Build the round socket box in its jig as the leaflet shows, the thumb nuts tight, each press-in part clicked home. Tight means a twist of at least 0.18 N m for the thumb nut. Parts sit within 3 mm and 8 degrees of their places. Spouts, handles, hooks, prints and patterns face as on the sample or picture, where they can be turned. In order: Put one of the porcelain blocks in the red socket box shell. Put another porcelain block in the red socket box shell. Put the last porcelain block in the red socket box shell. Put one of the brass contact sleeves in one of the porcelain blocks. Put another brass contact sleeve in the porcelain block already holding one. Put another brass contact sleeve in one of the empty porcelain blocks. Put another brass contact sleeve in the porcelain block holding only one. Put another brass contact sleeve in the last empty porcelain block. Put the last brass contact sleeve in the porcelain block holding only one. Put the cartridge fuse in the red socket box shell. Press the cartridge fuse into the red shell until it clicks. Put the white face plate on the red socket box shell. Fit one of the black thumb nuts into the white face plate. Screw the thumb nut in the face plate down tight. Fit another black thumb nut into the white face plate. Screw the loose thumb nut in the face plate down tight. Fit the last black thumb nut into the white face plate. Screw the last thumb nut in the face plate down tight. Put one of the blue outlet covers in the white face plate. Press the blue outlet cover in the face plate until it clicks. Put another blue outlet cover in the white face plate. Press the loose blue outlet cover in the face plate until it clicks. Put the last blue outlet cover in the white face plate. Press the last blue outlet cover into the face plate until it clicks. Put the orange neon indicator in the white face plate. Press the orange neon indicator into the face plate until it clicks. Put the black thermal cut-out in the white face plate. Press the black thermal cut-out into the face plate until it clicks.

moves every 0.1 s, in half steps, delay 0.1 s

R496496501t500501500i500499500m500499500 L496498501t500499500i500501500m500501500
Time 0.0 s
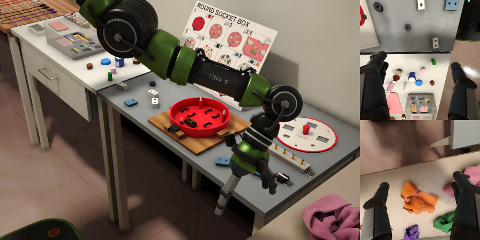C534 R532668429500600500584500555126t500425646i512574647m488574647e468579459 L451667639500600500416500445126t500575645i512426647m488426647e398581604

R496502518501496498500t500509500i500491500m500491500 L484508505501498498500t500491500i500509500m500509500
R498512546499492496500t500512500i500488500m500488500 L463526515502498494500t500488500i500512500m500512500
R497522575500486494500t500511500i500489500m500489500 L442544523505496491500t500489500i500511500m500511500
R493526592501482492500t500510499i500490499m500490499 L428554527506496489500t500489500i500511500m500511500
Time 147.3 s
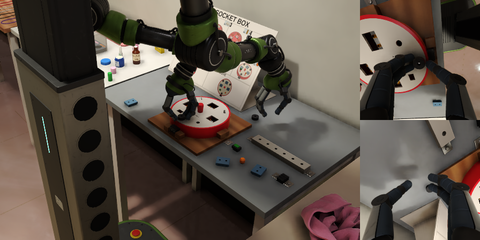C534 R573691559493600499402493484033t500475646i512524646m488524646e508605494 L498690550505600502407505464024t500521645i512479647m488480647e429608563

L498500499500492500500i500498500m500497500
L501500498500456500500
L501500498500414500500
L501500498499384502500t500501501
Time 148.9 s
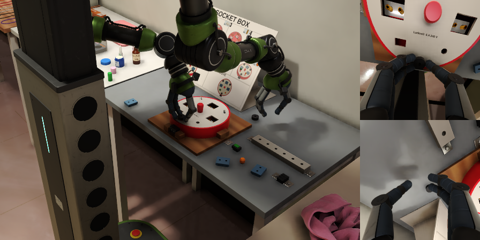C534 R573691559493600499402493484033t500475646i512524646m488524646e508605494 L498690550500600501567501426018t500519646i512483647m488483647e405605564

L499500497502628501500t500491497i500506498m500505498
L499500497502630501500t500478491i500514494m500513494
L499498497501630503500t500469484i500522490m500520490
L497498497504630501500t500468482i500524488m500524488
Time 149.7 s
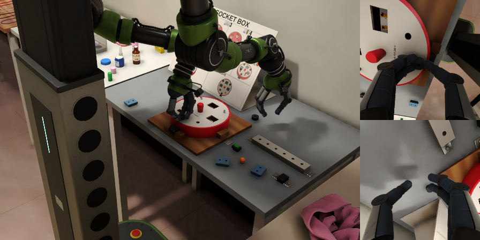C534 R573691559493600499402493484033t500475646i512524646m488524646e508605494 L498691550504600503424505435014t500516644i512485646m488485647e425608564

Lt500501500i500499500m500499500
L499498497499480502500t500502500i500498500m500498500
L498498499499422502500t500503500i500497500m500497500
L498498499497386501500t500503500i500497500m500496500
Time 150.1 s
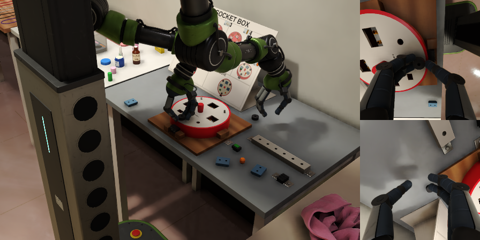C534 R573691559493600499402493484033t500475646i512524646m488524646e508605494 L498690550504600503414505450019t500519645i512482647m488482647e429608563

L498498499497374501500t500506500i500494499m500495499
L499500497496372501500t500506500
L501500498496372501500t500503501i500497500
L500500500496372499500m500499500
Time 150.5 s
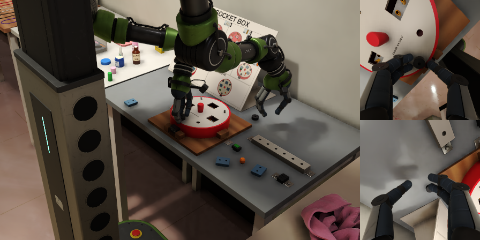C534 R573691559493600499402493484033t500475646i512524646m488524646e508605494 L498690550501600503474503404030t500525645i512477646m488477646e421608564

L500498500496372499500t500499500
L498498499497372497500
L498498499497378497500t500495500i500504500m500503500
L498500499497408495500i500505500m500504500
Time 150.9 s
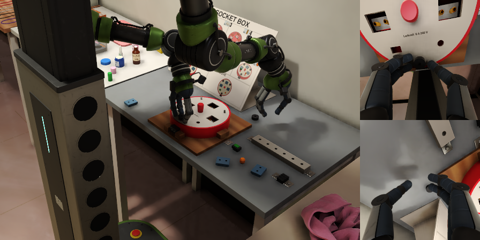C534 R573691559493600499402493484033t500475646i512524646m488524646e508605494 L498690550499600501552502414030t500524645i512477647m488477646e410606563

Lt500495500i500505500m500504500
L498500499503520499500t500495500i500505500m500504500
L498500499504578501500t500500499i500505500m500504500
L499500497504616501500t500501500i500505500m500504500
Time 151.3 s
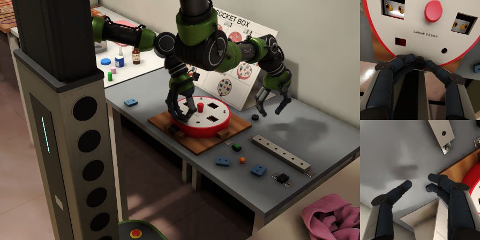C534 R573691559493600499402493484033t500475646i512524646m488524646e508605494 L498690550500600501567501426020t500519646i512482647m488481646e404605564

L497500497501628503500i500500499m500504501
L499498497502628501500m500504500
L499498497502628501500m500505500
L499498497504628501500t500488496i500511497m500508497
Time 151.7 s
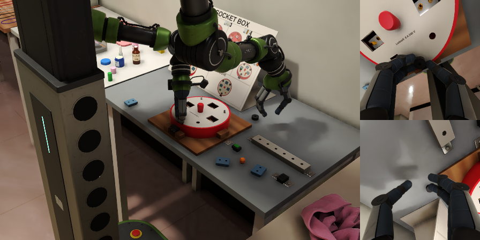C534 R573691559493600499402493484033t500475646i512524646m488524646e508605494 L498691550501600503495503400020t500521646i512482646m488486647e415607563

L499498497504630501500t500477490i500520493m500515493
L499498497504630501500t500470484i500526489m500522488
L499496497502622501500t500478489i500519492m500517492
L499496497502592501500t500494498i500507498m500505498
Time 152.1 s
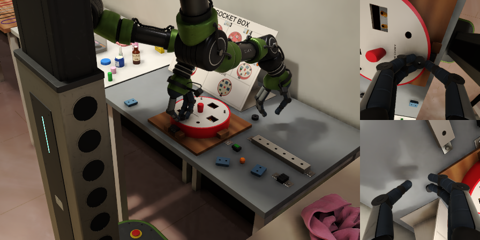C534 R573691559493600499402493484033t500475646i512524646m488524646e508605494 L498691550504600503425505435013t500517644i512484646m488488646e425608564

Lt500502501i500499500m500498501
L499496496502480501500t500504501i500498500m500497501
L501498496499422502500t500504500i500497499m500497500
L501498498499386502500t500505500i500496500m500496500
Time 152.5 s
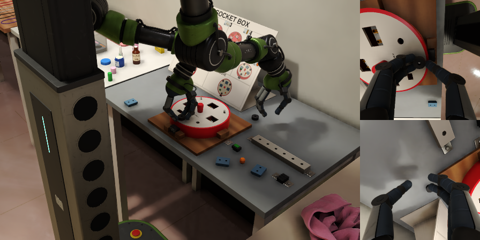C534 R573691559493600499402493484033t500475646i512524646m488524646e508605494 L498690550504600503414505450020t500520645i512482647m488484647e429608563

L501498498497374501500t500505500i500495500m500492499
L498500499497370501500t500502500
L500500500496370499500i500498500m500495499
L500500500496370499500m500499500
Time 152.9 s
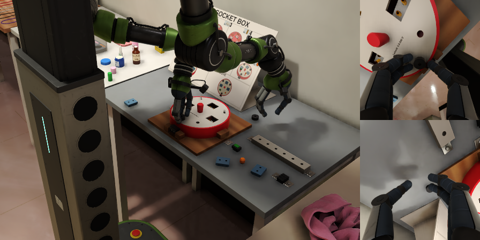C534 R573691559493600499402493484033t500475646i512524646m488524646e508605494 L498690550501600504475504403030t500524645i512477647m488477646e421608564

L498498499496372499500
L498498499497372497500
L498498499497378495500t500497500i500504500m500503500
L500500500497410495500i500505500m500504500
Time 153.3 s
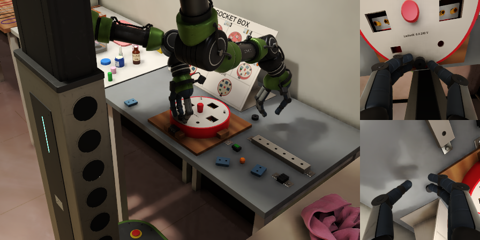C534 R573691559493600499402493484033t500475646i512524646m488524646e508605494 L498690550498600501553502415030t500524645i512477646m488477646e410606563

L501500498499446496500t500496500m500504500
L501500498501476498500t500496500i500505500m500504500
Li500505500m500504500
L498500499t500496500i500505500m500504500
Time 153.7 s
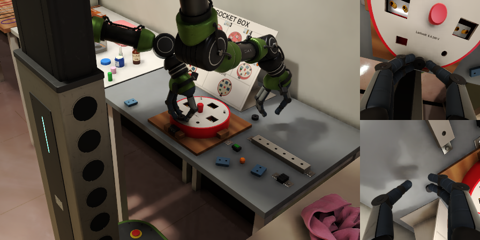C534 R573691559493600499402493484033t500475646i512524646m488524646e508605494 L499690550500600500578500437020t500520645i512483647m488482646e404605565

Lt500501500i500501500m500501500
Lt500490496i500508496m500508497
Lt500479490i500517492m500516493
Lt500471484i500523489m500522490
Lt500472485
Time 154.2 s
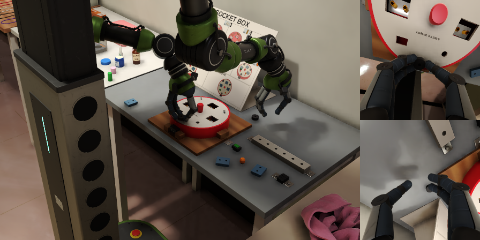C534 R573691559493600499402493484033t500475646i512524646m488524646e508605494 L498691550500600500578500437015t500517644i512485646m488484646e404605565

L498498499500506500500t500473486
L498498499500540500500
L498498499502580501500
L499498497502608501500
L499498497502618501500
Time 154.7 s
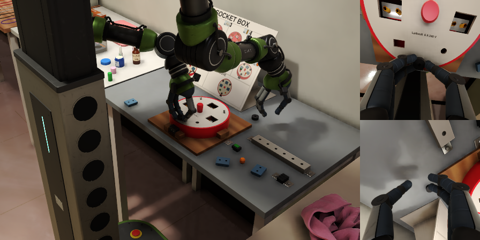C534 R573691559493600499402493484033t500475646i512524646m488524646e508605494 L498691550500600501563501422014t500517643i512485646m488485645e406606564

L498498499501618503500
L498496499501618503500
L498496499502620501500
L496496499502616501500
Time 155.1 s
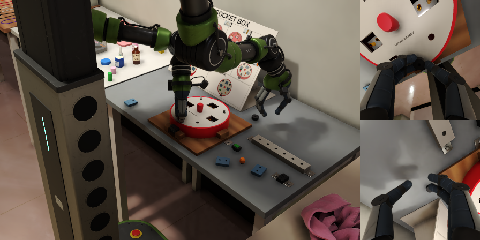C534 R573691559493600499402493484033t500475646i512524646m488524646e508605494 L498691550501600503495503400014t500516643i512485646m488485646e417607563

L496496499502600501500
L496498499502582501500
L498498499502570501500
L498498499502566501500
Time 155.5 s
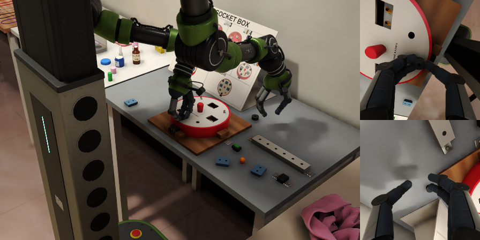C534 R573691559493600499402493484033t500475646i512524646m488524646e508605494 L498691550503600503436504424014t500516643i512485646m488484646e425608564

L498496499502564501500
L498496499501560498500
L498496499501542498500
hold
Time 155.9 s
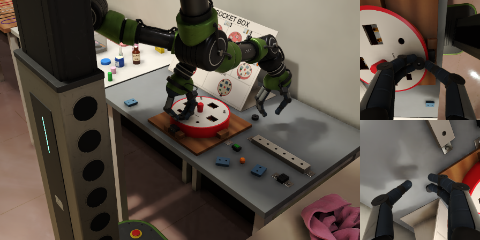C534 R573691559493600499402493484033t500475646i512524646m488524646e508605494 L498690550505600502411505456014t500516643i512485646m488484646e429608563

hold
hold
Lt500475487i500523489m500522490
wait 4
L499496497t500487495i500512496m500512496
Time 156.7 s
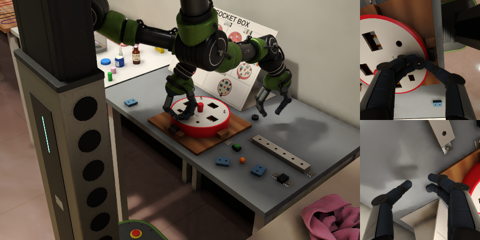C534 R573691559493600499402493484033t500475646i512524646m488524646e508605494 L498690550505600502407505463014t500516643i512485646m488484646e429608563

Lt500501500i500501500m500501500
Lt500501500i500499500m500499500
L498498499t500502500i500498500m500498500
Lt500502499i500497499m500497499
hold
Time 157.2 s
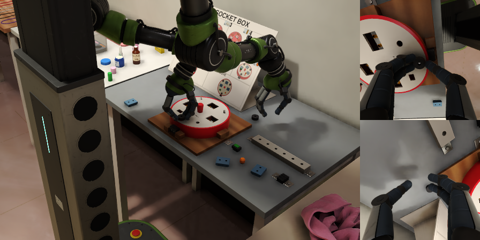C534 R573691559493600499402493484033t500475646i512524646m488524646e508605494 L498690550505600502407505464020t500520644i512482646m488482646e429608563

Lt500501500
Li500497500m500498500
L498500499500476500500t500502502i500497501m500497501
L499500497499434502500i500497501
L501500498499396502500t500502502
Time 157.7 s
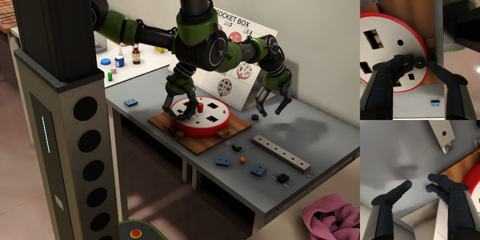C534 R573692559493600499402493484033t500475646i512524646m488524646e508605494 L498690550505600502411506456025t500522644i512479646m488479646e429608563

L501498498497378501500
L498498499496372501500t500502500i500499500m500499500
L498498499496372501500t500501500
L498500499496370501500
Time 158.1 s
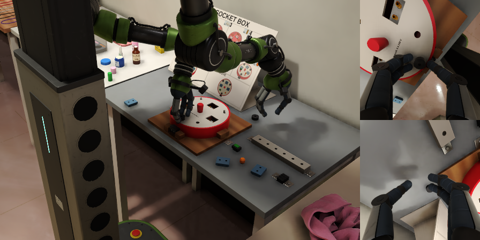C534 R573691559493600499402493484033t500475646i512524646m488524646e508605494 L498690550501600504465504406029t500524646i512478647m488478646e423608564

L498500499496372499500
L498500499497372497500
L498498499497372497500
L501498498497392497500t500495500i500505500m500505500
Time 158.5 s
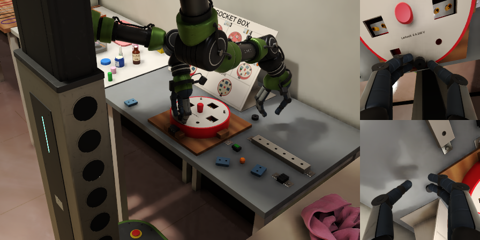C534 R573691559493600499402493484033t500475646i512524646m488524646e508605494 L498690550499600501544502410030t500524646i512477647m488477646e411607563

L501500498497428495500
L499500497499462496500t500495500i500505500
Lt500495500i500505500m500505500
Lt500495500i500505500m500505500
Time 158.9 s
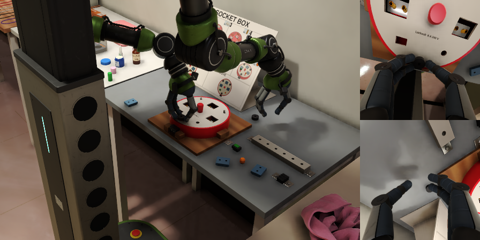C534 R573691559493600499402493484033t500475646i512524646m488524646e508605494 L498690550500600500578499437020t500519646i512482647m488482646e404605565

L498500499t500499500i500501500m500505500
Lt500489495i500509497m500508497
Lt500477489i500518493m500516493
Lt500473486i500521491m500520491
Lt500479490i500517493m500516493
hold
L498498499500504500500
L498498499501526503500
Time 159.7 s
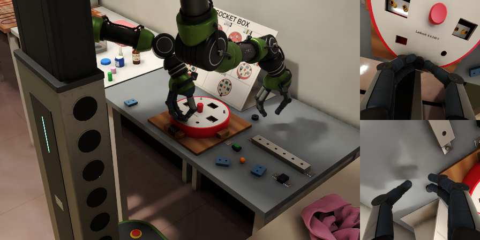C534 R573691559493600499402493484033t500475646i512524646m488524646e508605494 L498690550501600500578500437015t500516645i512484647m488484646e403605565

L498500499501550503500
L500500500501566503500
L498498499500572500500t500477488i500519491m500518492
L498498499500574500500t500474486i500521490m500520491
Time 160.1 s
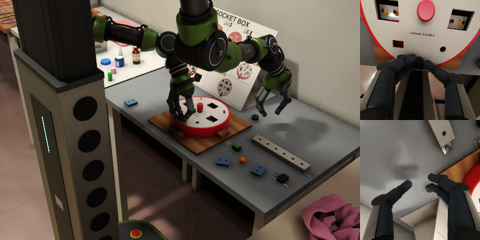C534 R573691559493600499402493484033t500475646i512524646m488524646e508605494 L498690550499600501560501420015t500516645i512484647m488484646e407606564

L499498497502576501500t500472485i500523489m500522490
L499498497502576501500
L498498499502574501500t500472485
L498498499502574501500m500522489
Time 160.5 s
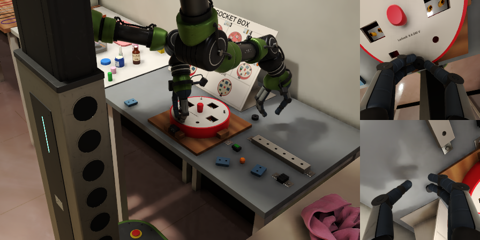C534 R573691559493600499402493484033t500475646i512524646m488524646e508605494 L498690550500600502517502402014t500516644i512484646m488484646e413607563

L498498499502574501500
L498498499502574501500
L498496499502572501500
L498496499502572501500
